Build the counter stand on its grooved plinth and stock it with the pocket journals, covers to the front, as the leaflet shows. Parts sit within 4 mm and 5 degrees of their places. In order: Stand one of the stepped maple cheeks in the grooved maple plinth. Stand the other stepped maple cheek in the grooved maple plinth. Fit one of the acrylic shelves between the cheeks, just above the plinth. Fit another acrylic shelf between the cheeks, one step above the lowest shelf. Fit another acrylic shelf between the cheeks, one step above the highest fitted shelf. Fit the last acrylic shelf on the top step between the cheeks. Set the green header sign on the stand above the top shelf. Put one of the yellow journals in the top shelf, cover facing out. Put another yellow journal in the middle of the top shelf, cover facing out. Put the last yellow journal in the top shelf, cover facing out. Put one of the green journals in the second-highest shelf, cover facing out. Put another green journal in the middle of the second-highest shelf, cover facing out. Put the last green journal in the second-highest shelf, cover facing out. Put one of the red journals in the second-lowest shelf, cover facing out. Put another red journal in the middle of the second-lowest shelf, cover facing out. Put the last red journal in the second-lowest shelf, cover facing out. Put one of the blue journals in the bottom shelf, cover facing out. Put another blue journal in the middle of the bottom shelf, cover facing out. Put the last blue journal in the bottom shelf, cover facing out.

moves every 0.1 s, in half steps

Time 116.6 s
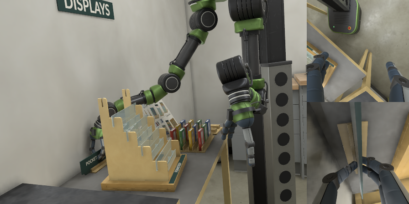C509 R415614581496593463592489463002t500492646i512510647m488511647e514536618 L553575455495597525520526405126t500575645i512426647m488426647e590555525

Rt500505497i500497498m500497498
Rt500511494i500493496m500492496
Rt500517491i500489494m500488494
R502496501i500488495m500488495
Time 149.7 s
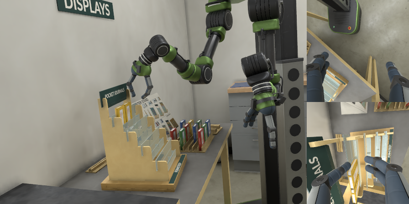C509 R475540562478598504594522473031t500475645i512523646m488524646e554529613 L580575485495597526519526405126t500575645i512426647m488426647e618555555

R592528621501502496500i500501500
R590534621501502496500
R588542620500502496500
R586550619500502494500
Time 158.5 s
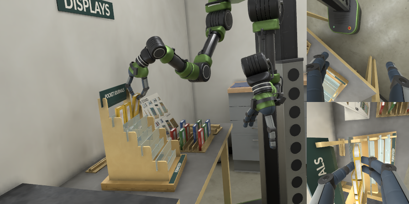C509 R472541563479597514593524473010t500487645i512513646m488514646e552526610 L580575485495597526519526405126t500575645i512426647m488426647e618555554

R500508500496500500500
R500510506492498504500
R494512517488496504500
R487512523488496504500
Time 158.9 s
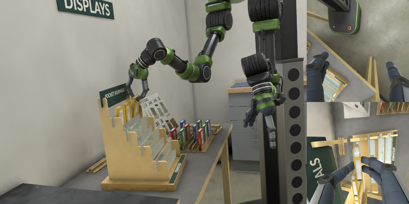C509 R472543563478597511593524473010t500487645i512513646m488514646e553528612 L580575484495597526519526405126t500575645i512426647m488426647e618555554

R481514523490496503500
R480516518
R485518512
R491516507
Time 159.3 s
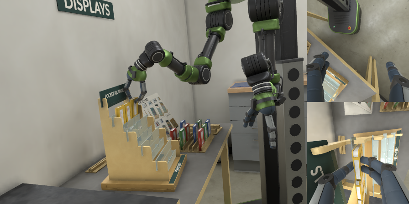C509 R469546565477597507594524474010t500486645i512513646m488513646e552530615 L580575485495597526519526405126t500575645i512426647m488426647e618555554

hold
hold
hold
hold
R501498503500500500500t500505498i500497499m500497499
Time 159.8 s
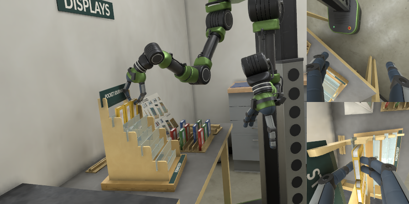C509 R468547566477597506594524474010t500486645i512513646m488513646e552530616 L580575485495597526519526405126t500575645i512426647m488426647e618555554

Rt500501500i500499500m500499500
R501494503t500499500i500502500m500502500
R501490503t500498500i500503500m500503500
R504472501t500497499i500504500m500504500
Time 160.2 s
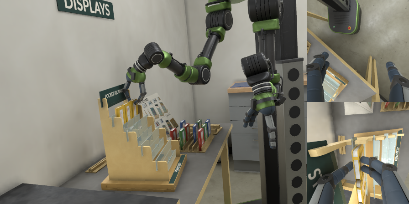C509 R468547566477597507594524474014t500484646i512515646m488515646e552530615 L580575485495597526519526405126t500575645i512426647m488426647e618555554

R511454504t500491499i500508500m500508500
R538450518498500499500t500492500
R568458536i500506501m500506501
R597480555497502497500
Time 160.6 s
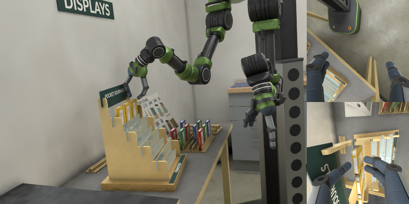C509 R472540567477597506594523474029t500476645i512522646m488522646e553531616 L580575484495597526519526405126t500575645i512426647m488426647e618555554

R614500568497502497500
R621520577495502496500
R622536579493502495500
R618552580490502492500
